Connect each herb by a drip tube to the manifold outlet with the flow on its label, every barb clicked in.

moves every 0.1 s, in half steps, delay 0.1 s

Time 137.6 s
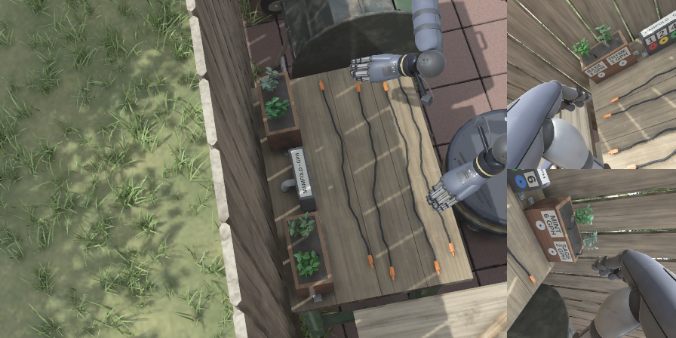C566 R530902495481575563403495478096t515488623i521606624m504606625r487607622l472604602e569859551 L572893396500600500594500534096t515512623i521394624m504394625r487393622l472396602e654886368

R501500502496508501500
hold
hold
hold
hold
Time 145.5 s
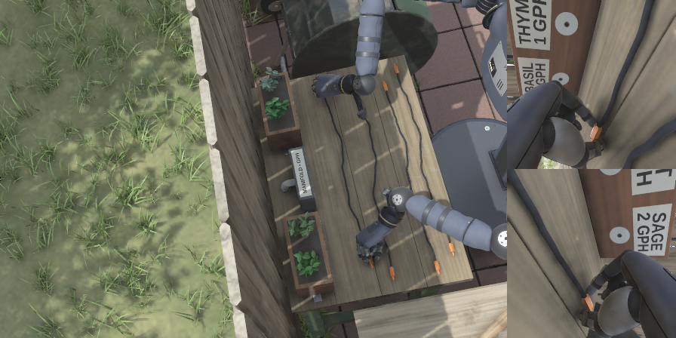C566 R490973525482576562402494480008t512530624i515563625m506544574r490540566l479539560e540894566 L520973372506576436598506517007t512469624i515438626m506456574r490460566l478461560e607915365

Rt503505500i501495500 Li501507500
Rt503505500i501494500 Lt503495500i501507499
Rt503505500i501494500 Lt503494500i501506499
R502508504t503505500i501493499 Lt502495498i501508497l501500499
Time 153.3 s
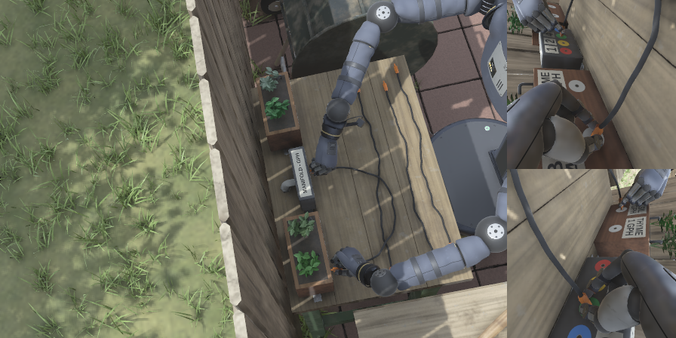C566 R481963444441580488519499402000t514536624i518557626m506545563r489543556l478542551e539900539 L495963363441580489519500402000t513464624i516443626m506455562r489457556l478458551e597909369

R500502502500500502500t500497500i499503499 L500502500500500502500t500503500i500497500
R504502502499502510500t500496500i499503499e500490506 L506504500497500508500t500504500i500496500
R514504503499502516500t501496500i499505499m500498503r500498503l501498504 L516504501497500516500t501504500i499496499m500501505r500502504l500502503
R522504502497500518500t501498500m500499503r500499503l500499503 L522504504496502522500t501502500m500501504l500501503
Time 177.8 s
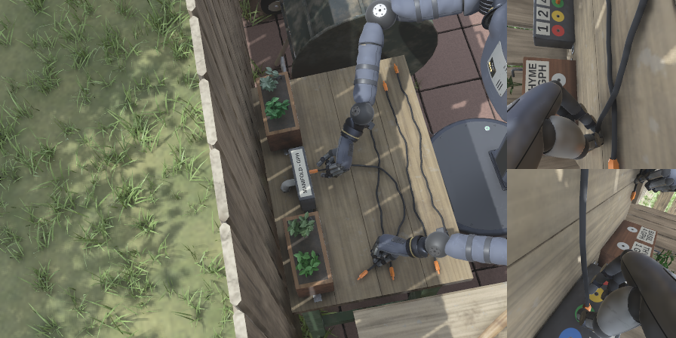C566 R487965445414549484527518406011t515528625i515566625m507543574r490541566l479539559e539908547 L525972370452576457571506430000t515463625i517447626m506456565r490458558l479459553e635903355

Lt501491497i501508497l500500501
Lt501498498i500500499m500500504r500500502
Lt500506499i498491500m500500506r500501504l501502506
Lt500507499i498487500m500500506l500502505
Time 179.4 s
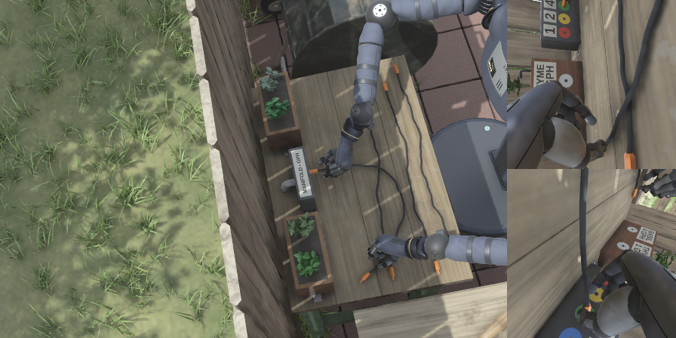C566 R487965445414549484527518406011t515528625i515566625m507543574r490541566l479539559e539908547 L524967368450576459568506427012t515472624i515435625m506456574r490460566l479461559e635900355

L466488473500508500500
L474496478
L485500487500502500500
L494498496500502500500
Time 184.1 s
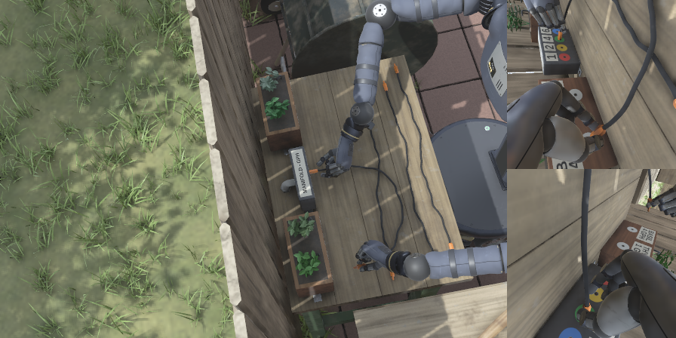C566 R487965445414549484527518406011t515528625i515566625m507543574r490541566l479539559e539908547 L512959365440576477530495405000t514465625i516444626m506455563r490457556l478458551e622901357

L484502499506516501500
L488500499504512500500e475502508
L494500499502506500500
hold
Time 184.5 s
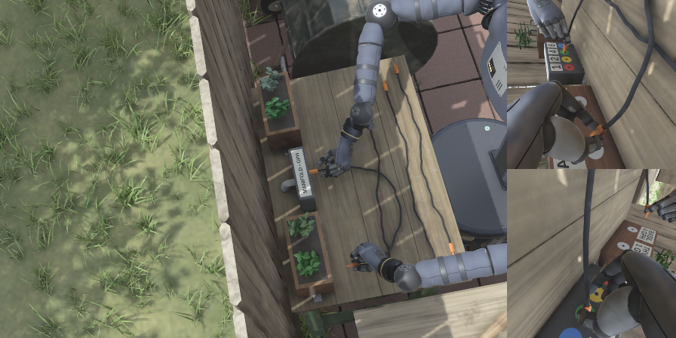C566 R487965445414549484527518406011t515528625i515566625m507543574r490541566l479539559e539909547 L508959365437577489517499401000t514465625i516444626m506455563r490457556l478458551e615903360

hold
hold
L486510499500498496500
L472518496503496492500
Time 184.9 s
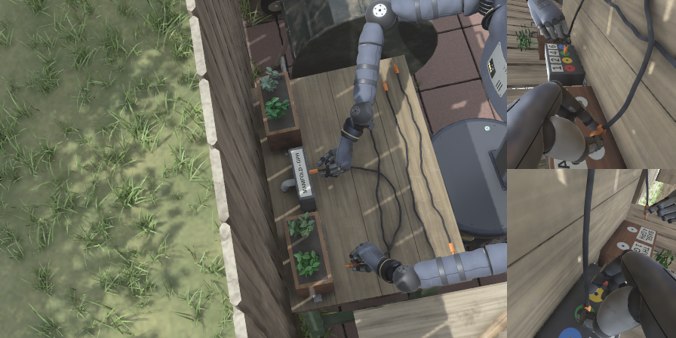C566 R487964445414549484527518406011t515528625i515566625m507543574r490541566l479539559e539909547 L507959365438577489517500401000t514465625i516444626m506455563r490457556l478458551e613904360

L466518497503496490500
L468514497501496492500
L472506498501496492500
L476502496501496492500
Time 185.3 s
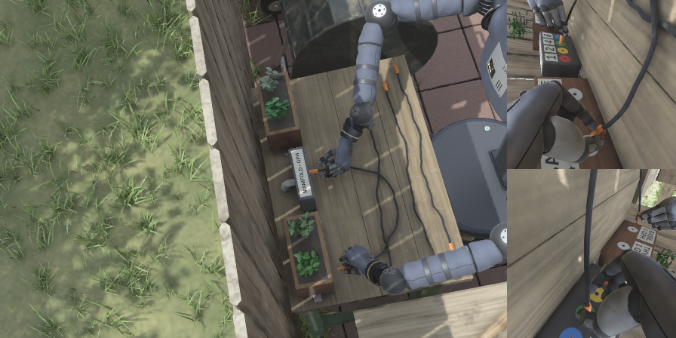C566 R487965445414549485527518406011t515528625i515566625m507543574r490541566l479539559e539909547 L500963364443582489520500402000t514465625i516444626m506455563r490457556l478458551e603905365

L480500496t502483494
L484500499
L488500499
L490498497
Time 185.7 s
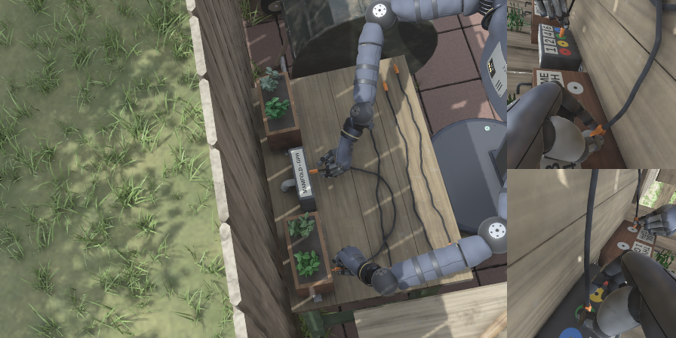C566 R487965445414549484527518406011t515528625i515566625m507543574r490541566l479539559e539909547 L497963363445583488521500402000t513464625i516444626m506455563r490457556l478458551e598906368

L490498499
L490498499t502482494i503517494
L486498499t502479492i504520492
L484500497t501476491i504523490
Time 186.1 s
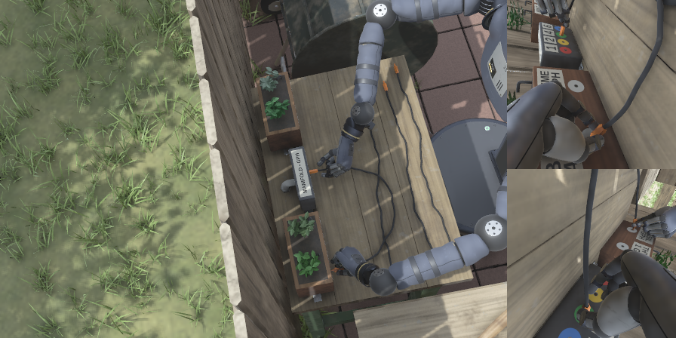C566 R487964445414549484528518406011t515528625i515566625m507543574r490541566l479539559e539909547 L496963363445583488521500402000t515464625i516444626m506455563r490457556l478458551e596906369

L486500497t502474490i505526488
L488496497t502472488i506529486
L488496495t502470486i505531484
L488500495
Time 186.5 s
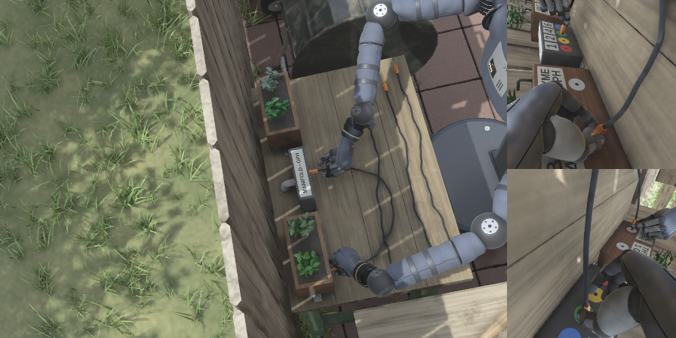C566 R488964445414549484527518406011t515528625i515566625m507543574r490541566l479539559e539909547 L495963363445583489520500402000t515464625i516444626m506455563r490457556l478458551e594907371

L488502497
L490504497
L494502499
L496500500
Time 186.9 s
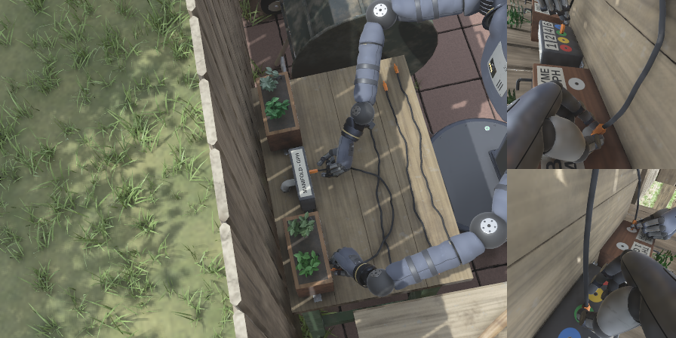C566 R487964445414549484527518406011t515528625i515566625m507543574r490541566l479539559e539909547 L494963363445583488520500402000t515463624i517444626m506455563r490457556l478458551e594907371

L496498500
hold
hold
L496498500t500484495i502517494
L498500500t500501500i500501500
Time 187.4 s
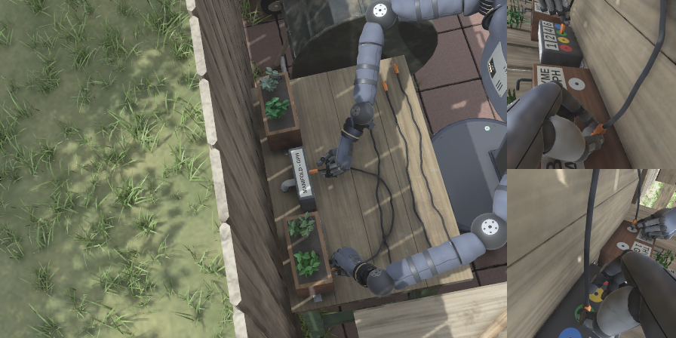C566 R487964445414549485527518406011t515528625i515566625m507543574r490541566l479539559e539909547 L494963363445583488521500402000t514464625i517444626m506455563r490457556l478458551e594907370

Lt500501500i500499500
Lt500502500i500498500
Lt500503499i500497499
Lt500506500i499493499m500500502r500501502l500501502
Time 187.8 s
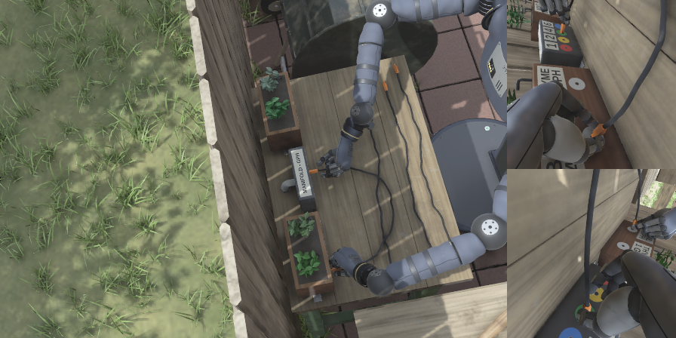C566 R487965445414549485527518406011t515528625i515566625m507543574r490541566l479539559e539909547 L494963363445583488521500402004t514467625i516441627m506455563r490457556l478458551e595907370

L504502500500500506500i499493499m500502506r500503503l500502506
L510502501499502512500t500502500i499496499m500501504r500502506l500502505
L518504501496502520500t501499500i499500500m500501506r500501504l501503504
L522506504496502526500i500501500m500499504l501501503
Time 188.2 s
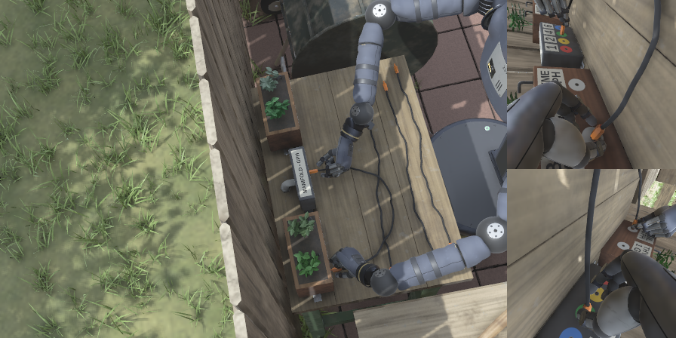C566 R487965445414549484527518406011t515528625i515566625m507543574r490541566l479539559e539909547 L495963363439579488520500402010t514471625i515436625m506456567r491460561l478460556e598908368

L526508504496504530500m500499504r500500502
L524508504494504530500i500501500m500500502e560534481
L522506502496504526500m500500502r500500502l500500501e551536488
L518504502496502520500r500500502l500500501e539530493
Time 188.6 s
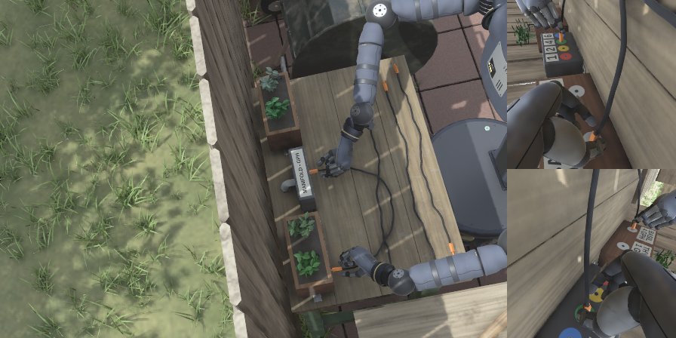C566 R487965445414549484527518406011t515528625i515566625m507543574r490541566l479539559e539908547 L500964364422562486517500402009t515470625i515436626m507456572r491460563l479461558e614914362

L510504501497502512500m500500502
Lr499500502
hold
Lr500500501l500500501
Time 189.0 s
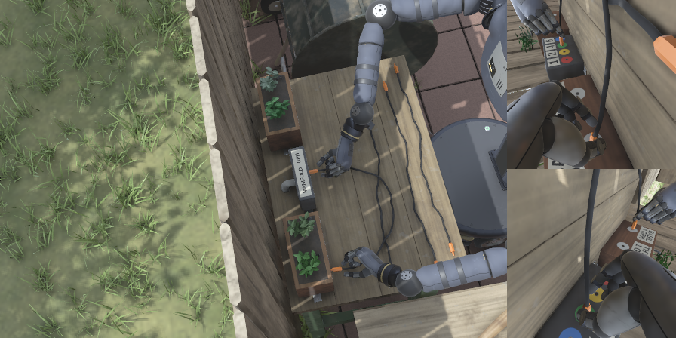C566 R487965445414549484527518406011t515528625i515566625m507543574r490541566l479539559e539908547 L502965363419557486517500401009t515470625i515437626m507456574r490460565l479461559e617917362

hold
hold
L500498504t500494500i501506500
L499496506
Lt500494500i501506500
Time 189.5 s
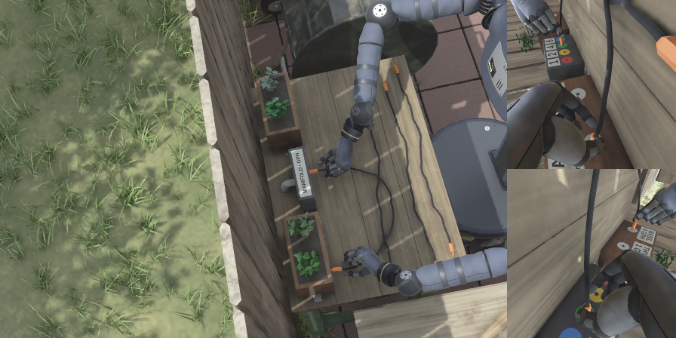C566 R487965445414549484527518406011t515528625i515566625m507543574r490541566l479539559e539908547 L501964364419557486517500401003t515466625i516441626m507456574r490460566l479461560e617917361

L500498500t500494500i501506500
Lt499494500i500506500
Lt499494499i500506499
L496498502498500502500t500491499i501508498
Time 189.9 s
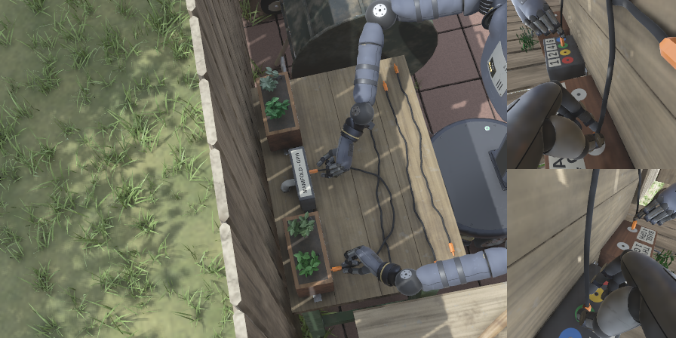C566 R487965445414549484527518406011t515528625i515566625m507543574r490541566l479539559e539908547 L502964364419557486517500401000t515463626i516445626m507456574r490460566l479461560e617917361

L492498499496502502500t500493499i501505499e496510504
L490496499492506503500t500487496i502512496m500500499r500500499l500499499
L484496499490508505500t501480492i503521492m500500497r500500497l501500497
L478496496487508507500t501474489i504525489l501500497
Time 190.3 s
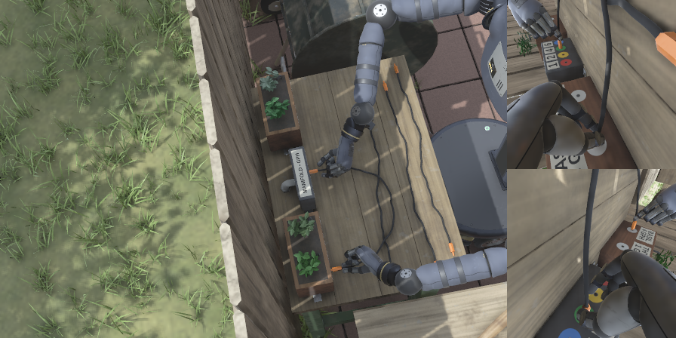C566 R488964445414549484528518406011t515528625i515566625m507543574r490541566l479539559e539909547 L501964364418556486514496401000t516463626i517447626m507456573r490460565l478461559e617918362

L476498496483510507500t501473489m500500497r500500497l501499497
L474498496485508507500m500500497r500500497l501500497
R496504502 L470498499488506505500m500500497r500500497l500500498
L470498501490506505500t501475490i503523490m500500497r500500497l500500498
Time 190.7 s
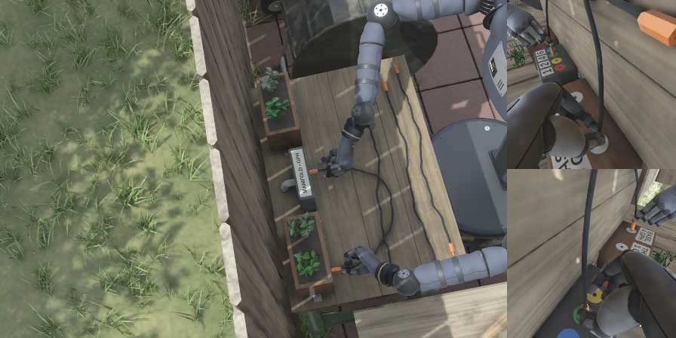C566 R488964444414549484528518406011t515528625i515566625m507543574r490541566l479539559e539908547 L500964363416552486507486401000t517462626i518446626m507456569r490460561l479461555e615918363

L470496501494504505500t500481493i502517493m500500497r500500497l500500498
Lt500487496i501511496m500500497r499499498l500499499
L470498499m500500499r499498500
Lm500500502r500499502l500499501
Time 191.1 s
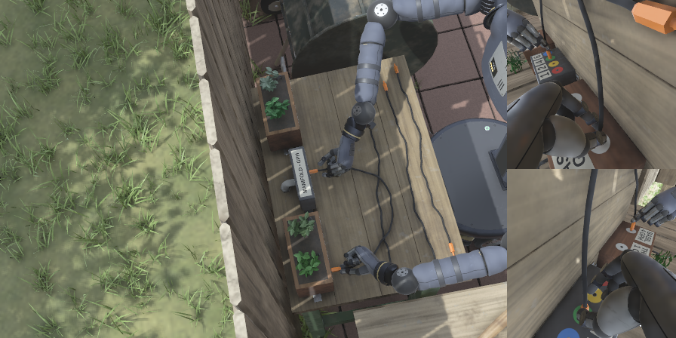C566 R488964445414549484528518406011t515528625i515566625m507543574r490541566l479539559e539909547 L499964364415550486505482402000t518461625i518444627m507456565r490459559l479460553e613918363

L476498500l500500502
L480498500m500500503
R496504498 L480498498t498489497r500500501
R498504500 L492500499t498494498i501509497m500500502r500500502l501500501
R502502502 L506500501t497503499i499499499m500501503l501501502
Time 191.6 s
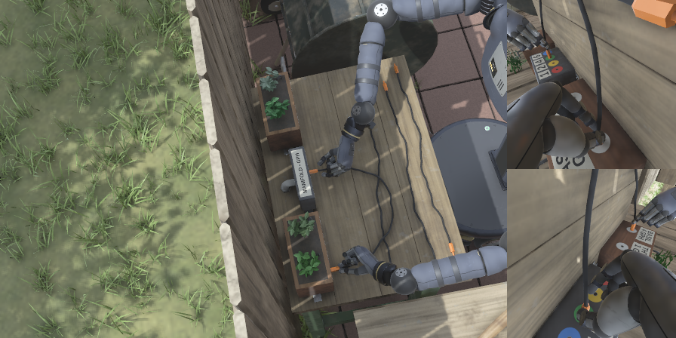C566 R488964445414549484527518406011t515528625i515566625m507543574r490541566l479539559e539909547 L499964364415550487505482402000t518461625i517444627m507456569r490459561l478460555e613918363

R507490507502502498500 L510490503500500500500t497510499i498492499m500501505r499499503l501502503
R513474513506504497500 L512474503500498496500t497511500i498491499r500500502
R519468518504514494500 L520468502502486494500t499509500i499492499r500500502l500500502
R522472522499528492500 L524474502506472495500t500504500r500500502
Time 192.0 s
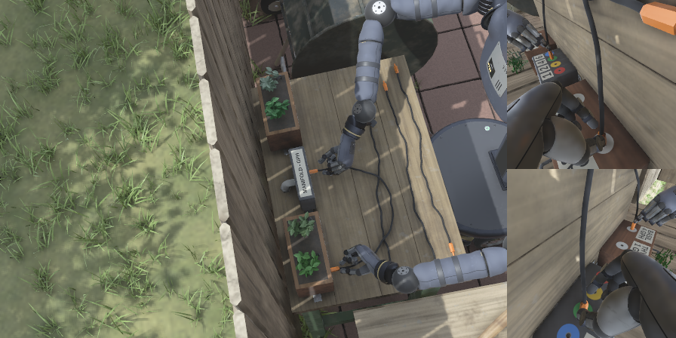C566 R489961447415551489525520405011t515528625i515566625m507543574r490541566l479539559e538904549 L501960364416551485507482402008t515470625i515437626m507457574r490459564l479462558e618915360

R522480528497534492500 L524480502511468493500t500501500i500499500r500500502
R519484538497536492500 L522484502512468495500r500501501l500500501
R520488546497536492500 L522488504510468495500e529468488
R524490552497536494500 L524490506510468495500e525466490
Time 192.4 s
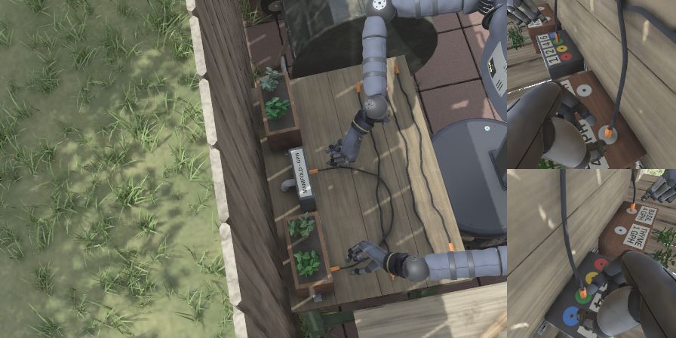C566 R494957455418557509501517401011t515528625i515566625m507543574r490541566l479539559e539906552 L507957363424557469530489405012t515472625i515435625m507457574r490459566l479461560e627909357

R525492558495536494500e502500522 L526490506510468495500e523470492
R527496560495536494500 L528494504512468497500e523476494
R527496562495536494500 L528498502512468497500e527478494
R527500564493536493500 L530502503512468497500
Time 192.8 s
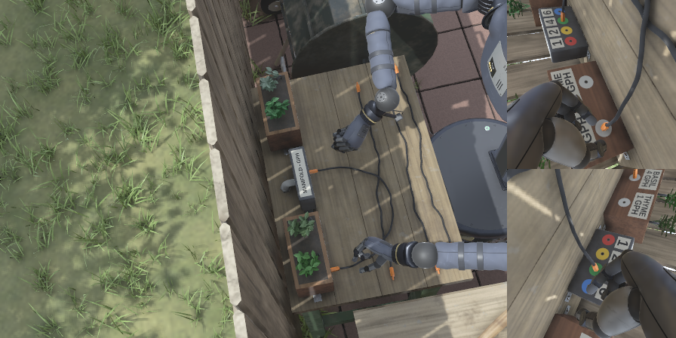C566 R500956467425561525479513403011t515528625i515566625m507543574r490541566l479539559e539906556 L512955364433561458549494413011t515472625i515435625m507457574r490460566l479461560e631904356

R527500566492536495500 L530502501510468497500
R526502568492536495500 L530502501510468497500
R526504568492536495500 L528504500510468499500
R526506568492536497500e508510529 L526506500510466501500
